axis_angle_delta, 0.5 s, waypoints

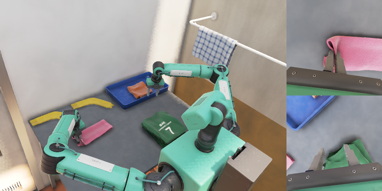R 616 -271 186, 9 0 -100, -50 -87 -4, 50. L 691 250 28, 1 -15 -99, 4 -99 15, 5. Base. Camera -193 639 1100, 56 -57 -61, -66 -75 9

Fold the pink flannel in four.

right position: 0.0 0.0 0.0
left position: 0.2 -2.8 5.0; rotation: 1.00 0.05 0.03 9.7; gripper: 0.4
base: 0.0 0.0 0.0
